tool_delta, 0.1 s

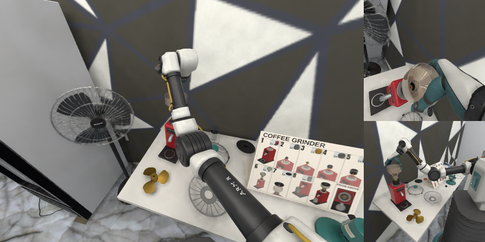R -30 282 578, 0 100 0, -32 0 95, 96, tips 16 -17 120, 21 111 120, 5 109 125, -12 104 122, -28 102 103. Base. Camera 641, 1 60 80, 100 -1 0

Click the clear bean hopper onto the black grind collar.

R499500514t498508502i500488504m500491502r500499500l500501499 B500500500
